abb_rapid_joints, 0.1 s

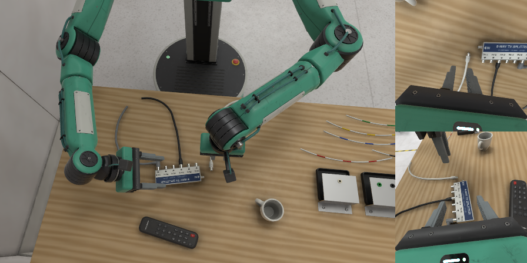R joints 73 14 -56 41 108 -86 100, 774 -57 90, -15 78 -61, 98 19 0, 68. L joints 88 21 -86 70 87 -93 51, 712 108 91, 0 0 -100, 3 -100 0, 24. Torso joints 537. Camera 942 65 838, -37 -3 -93, -9 100 0
T_ROB_R: MoveAbsJ [73.3,14.2,-56.3,41.4,108.3,-85.9,100.2], vmax, fine, tool0;
T_ROB_R: g_MoveTo 68.4;
T_ROB_L: MoveAbsJ [88.1,21.0,-85.6,70.3,86.9,-93.0,50.7], vmax, fine, tool0;
T_ROB_L: g_MoveTo 24.4;
Set_torso [536.5];

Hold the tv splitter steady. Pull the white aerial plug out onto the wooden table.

T_ROB_R: MoveAbsJ [75.4,15.2,-55.6,39.9,109.0,-88.8,99.9], vmax, fine, tool0;
T_ROB_L: MoveAbsJ [90.3,22.9,-85.0,71.6,88.6,-95.1,50.5], vmax, fine, tool0;
Set_torso [534.3];
